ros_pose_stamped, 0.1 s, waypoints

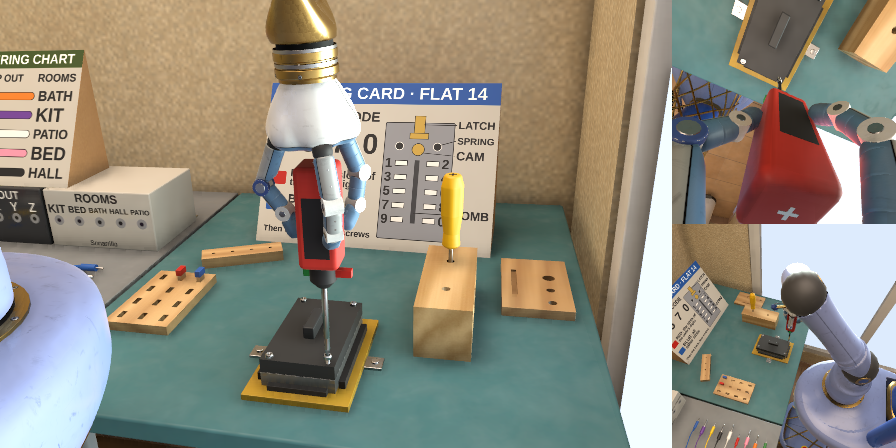R 318 -241 967, 3 -4 -100, -5 -100 3, 42, tips 0 -29 145, 28 16 146, -21 15 145. Base. Camera -249 -402 1197, 90 23 -36, 24 -97 -4
pose: {position: {x: 0.3176, y: -0.2408, z: 0.9671}, orientation: {x: 0.999, y: -0.026, z: 0.017, w: 0.018}}
gripper: {position: 0.0423}
thumb: {thumb_x: 0.0000, thumb_y: -0.0285, thumb_z: 0.1448}
index: {index_x: 0.0284, index_y: 0.0162, index_z: 0.1465}
middle: {middle_x: -0.0213, middle_y: 0.0153, middle_z: 0.1448}
base: {forward: 0.0000, left: 0.0000, turn_left: 0.000}

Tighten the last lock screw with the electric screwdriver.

pose: {position: {x: 0.3199, y: -0.2423, z: 0.9677}, orientation: {x: 1.000, y: -0.021, z: 0.016, w: 0.016}}
gripper: {position: 0.0278}
thumb: {thumb_x: 0.0000, thumb_y: -0.0005, thumb_z: 0.1307}
index: {index_x: -0.0114, index_y: -0.0053, index_z: 0.1212}
middle: {middle_x: 0.0104, middle_y: -0.0062, middle_z: 0.1224}
base: {forward: 0.0000, left: 0.0004, turn_left: 0.000}
